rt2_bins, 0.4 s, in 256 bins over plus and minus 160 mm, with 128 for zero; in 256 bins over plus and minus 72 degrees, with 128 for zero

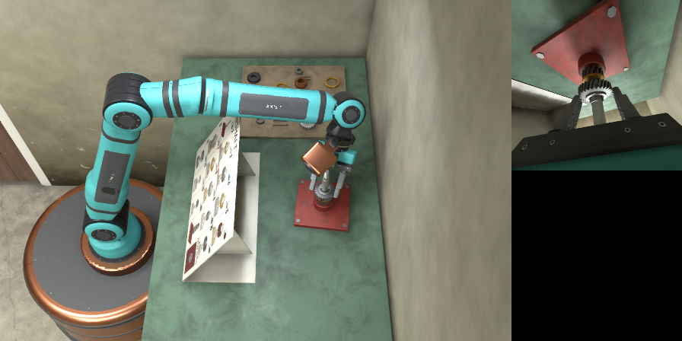R 759 -78 96, -21 -58 -78, 94 -35 0, 57. Base. Camera 653 -892 1399, -5 55 -83, 100 4 -4

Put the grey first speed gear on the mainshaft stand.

0 128 128 120 128 128 128 146 128 128 128
